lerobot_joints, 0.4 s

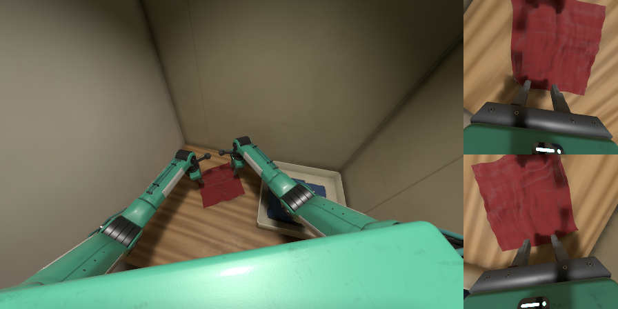R joints 35 3 -30 50 30 -77 -79, 663 -103 83, 0 19 -98, 99 13 3, 44. L joints 33 8 -41 60 35 -73 -54, 636 80 82, 6 -20 -98, -99 -15 -4, 44. Torso joints 922. Base. Head -9 52. Camera 131 -11 906, 61 -9 -79, -15 -99 0
{"right_j1.pos": 35.3, "right_j2.pos": 3.4, "right_j3.pos": -29.9, "right_j4.pos": 50.3, "right_j5.pos": 30.1, "right_j6.pos": -77.1, "right_j7.pos": -79.4, "right_grip.pos": 40, "left_j1.pos": 32.8, "left_j2.pos": 8.4, "left_j3.pos": -41.5, "left_j4.pos": 60.0, "left_j5.pos": 35.5, "left_j6.pos": -73.2, "left_j7.pos": -53.7, "left_grip.pos": 40, "t1.pos": 921.6, "forward.pos": 0.0, "left.pos": 0.0, "turn_left.pos": 0.0, "pan.pos": -8.6, "tilt.pos": 51.7}

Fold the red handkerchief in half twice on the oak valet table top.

{"right_j1.pos": 36.7, "right_j2.pos": 1.6, "right_j3.pos": -30.8, "right_j4.pos": 43.9, "right_j5.pos": 30.3, "right_j6.pos": -74.1, "right_j7.pos": -83.2, "right_grip.pos": 37, "left_j1.pos": 32.0, "left_j2.pos": 6.6, "left_j3.pos": -42.2, "left_j4.pos": 57.2, "left_j5.pos": 33.4, "left_j6.pos": -71.9, "left_j7.pos": -50.7, "left_grip.pos": 40, "t1.pos": 921.6, "forward.pos": 0.0, "left.pos": 0.0, "turn_left.pos": 0.0, "pan.pos": -8.5, "tilt.pos": 51.8}
